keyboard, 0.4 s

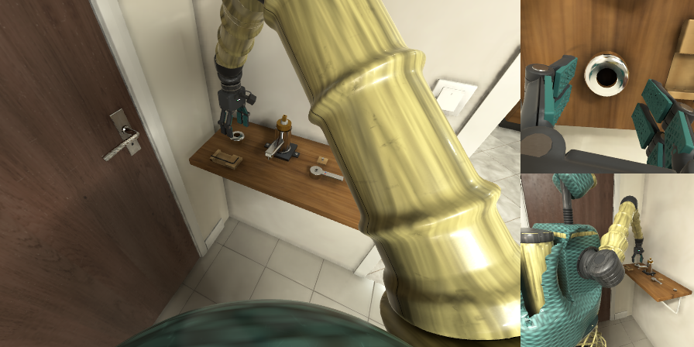R -93 524 725, 0 100 -1, -62 0 -78, 74. Base. Head -4 47. Camera 586, 0 73 68, 100 0 0

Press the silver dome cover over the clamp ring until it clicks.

> f7
